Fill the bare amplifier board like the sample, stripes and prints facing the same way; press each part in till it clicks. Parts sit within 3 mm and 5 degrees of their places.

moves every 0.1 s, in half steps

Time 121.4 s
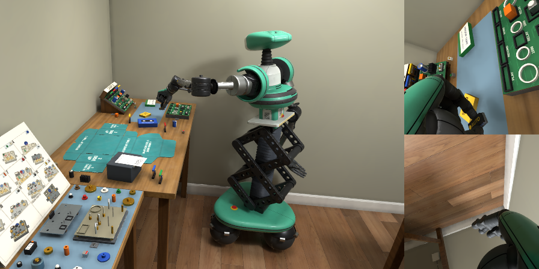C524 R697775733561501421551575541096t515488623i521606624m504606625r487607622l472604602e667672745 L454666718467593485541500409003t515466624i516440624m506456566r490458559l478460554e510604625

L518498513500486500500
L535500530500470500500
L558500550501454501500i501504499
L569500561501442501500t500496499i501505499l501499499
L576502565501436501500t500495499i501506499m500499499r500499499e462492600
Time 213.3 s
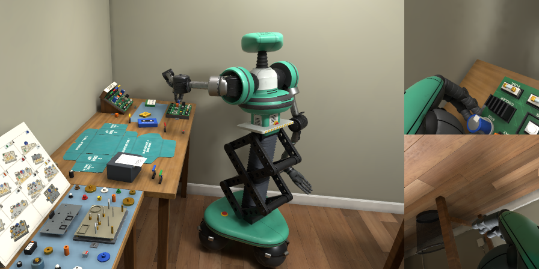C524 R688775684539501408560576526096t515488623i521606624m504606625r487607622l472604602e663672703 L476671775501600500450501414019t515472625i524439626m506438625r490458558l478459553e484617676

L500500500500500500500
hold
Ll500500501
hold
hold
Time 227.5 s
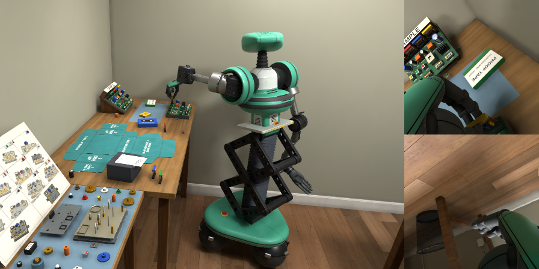C524 R688775684539501408560576526096t515488623i521606624m504606625r487607622l472604602e663672704 L465666774496600500599504488004t515464625i523445625m506445625r490457556l478458551e489606686

L499506499497496494500
L500506500497496494500
L500504500
L500504500
L500506500
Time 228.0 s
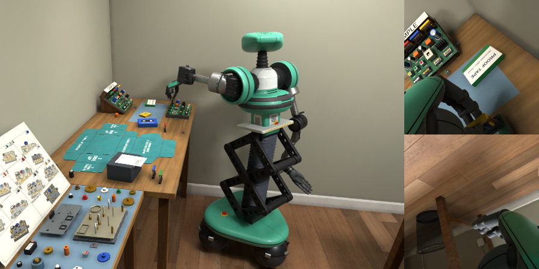C524 R688775684539501408560576526096t515488623i521606624m504606625r487607622l472604602e663672704 L465668774499600498599501490004t515464625i523445625m506445625r490457556l478458551e489607687

L500508500499496501500
L500508500
L500504500500500500500
L500500500500506500500
hold
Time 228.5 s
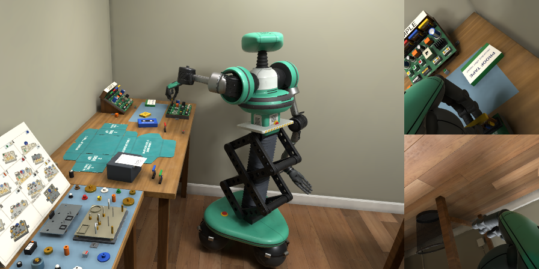C524 R688775684539501408560576526096t515488623i521606624m504606625r487607622l472604602e663672704 L465669774499600498599501489004t514464625i523445625m506445625r490457556l478458551e489607687

L501500499500500500500
hold
L500500500
hold
hold
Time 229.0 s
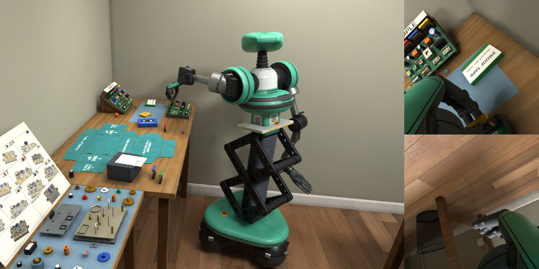C524 R688775684539501408560576526096t515488623i521606624m504606625r487607622l472604602e663672704 L465669774499600498599501490004t514464625i523445625m506445625r490457556l478458551e489607687

hold
Lt500494498i500503499m500503499
Lt500499500i500501500m500501500
Lt500501500i500499500m500499500
Lt500501500i500498500m500498500
Lt500502500i500497500m500497500
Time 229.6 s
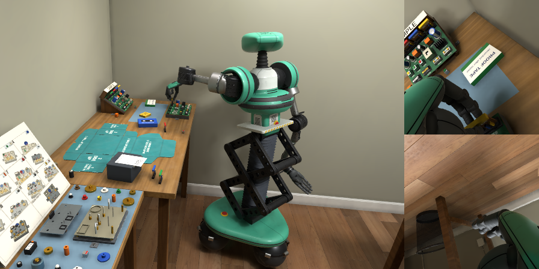C524 R688775684539501408560576526096t515488623i521606624m504606625r487607622l472604602e663672704 L465669774499600498599501490008t514466625i524443626m506443626r490457556l478458551e489607687

Lt500503500i500497500m500497500
Lt500505500i500495500m500494500r500502503l501502502
Lt501503500r500501503l500501503
Lr500502506l500502505
Lr500500504l500501503
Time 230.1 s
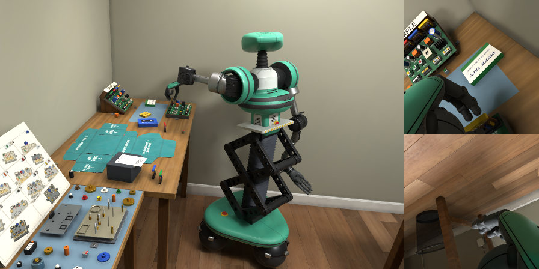C524 R688775684539501408560576526096t515488623i521606624m504606625r487607622l472604602e663672704 L465669774499600498599501490017t515470625i524437626m506437626r490459561l478460555e489607687

Lr500500502
Lr500500502l500500502
L500494500
L500484500r500500502
L500476500r500500502l501500501
L500476500l501500501
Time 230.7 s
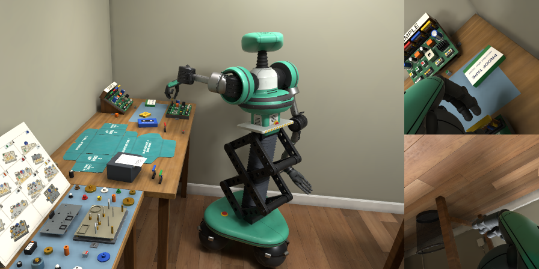C524 R688775684539501408560576526096t515488623i521606624m504606625r487607622l472604602e663672704 L465666774499600498599501490018t515470625i524437626m506437626r490459565l478460558e489606687

L500484500
Lr500501501l500501501
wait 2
Lt500493500i500506500m500506500
hold
Lt500493499i500506499m500506499
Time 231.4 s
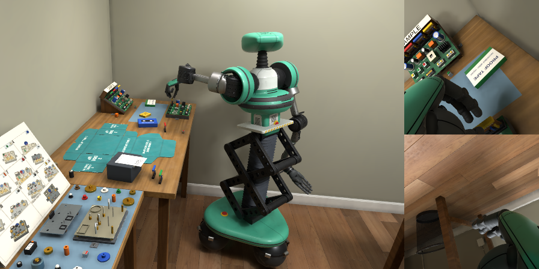C524 R688775684539501408560576526096t515488623i521606624m504606625r487607622l472604602e663672704 L465665774499600498599501490009t515465625i524442626m506441626r490460566l478461559e489606687

Lt500494499i500506499m500506499
Lt500495500i500505500m500506500
Lt500496500i500504500
L504498499501498499500t500499500i500501500m500501500
L508500497504492499500t500494498i499503499m500503498r500500499l501500499
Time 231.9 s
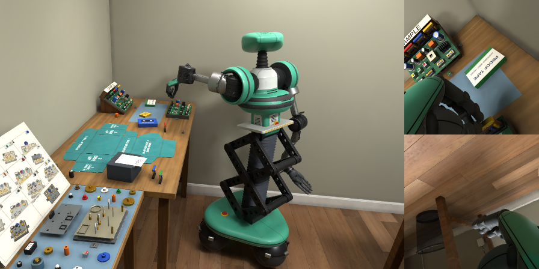C524 R688775684539501408560576526096t515488623i521606624m504606625r487607622l472604602e663672704 L465664774499600498600501490000t515459625i524448625m506448626r490460566l478461559e489606687

L508502497506492497500t501490496i498505498m500505497r500500497l501500497
L506510497t501489496i498506498m500506497
L501514499t500497499i500502500m500502500r500500497l501500497
L499518499r500500497l500500497
L497522500l500499498
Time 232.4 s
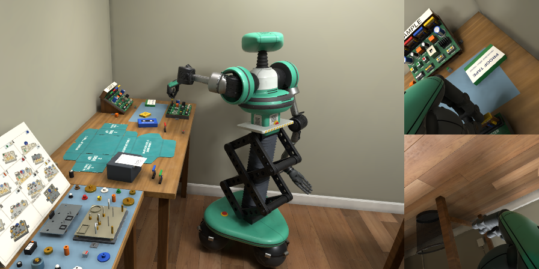C524 R689775684539501408560576526096t515488623i521606624m504606625r487607622l472604602e663672704 L466666774500600501600500494000t515458624i523450625m506450625r490460562l479461555e489607686

L497528500r500499498
L499532499l500499500e501506507
L500532500497500497500i500499500
L501522499r499499500
L503504500
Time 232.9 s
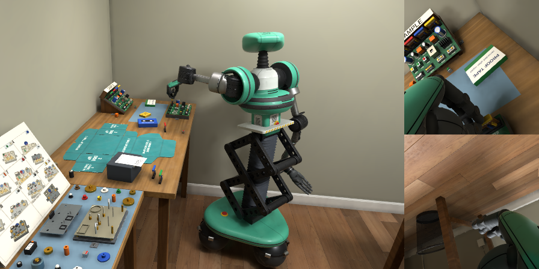C524 R689775683539501408560576526096t515488623i521606624m504606625r487607622l472604602e663672704 L466666774500600502600501494000t515460624i523451624m506451624r490459560l479460554e489606686

L503486500
L501466499i500499500
L501456499
L501462499i500501500
L500478500
